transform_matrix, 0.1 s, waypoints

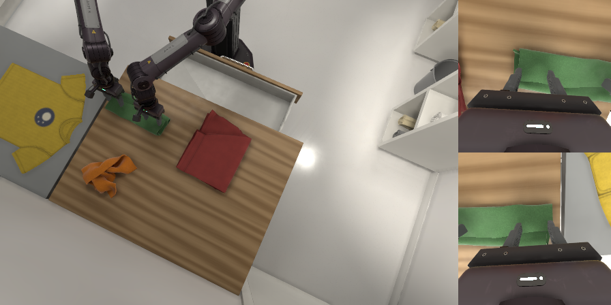R 675 -152 903, 25 0 -97, 1 -100 0, 54. L 681 38 901, 25 0 -97, 1 -100 0, 54. Base. Camera 870 490 2011, -18 -8 -98, -43 90 0
right matrix: 0.969 0.006 0.248 0.675 0.006 -1.000 0.004 -0.152 0.248 -0.003 -0.969 0.903; gripper: 0.054
left matrix: 0.969 0.008 0.245 0.681 0.009 -1.000 0.000 0.038 0.245 0.003 -0.970 0.901; gripper: 0.054
base: 0.000 0.000 0.000

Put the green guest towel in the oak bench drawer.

right matrix: 0.977 0.007 0.212 0.677 0.007 -1.000 -0.002 -0.154 0.212 0.003 -0.977 0.888
left matrix: 0.979 0.008 0.205 0.686 0.008 -1.000 0.001 0.038 0.205 0.001 -0.979 0.884
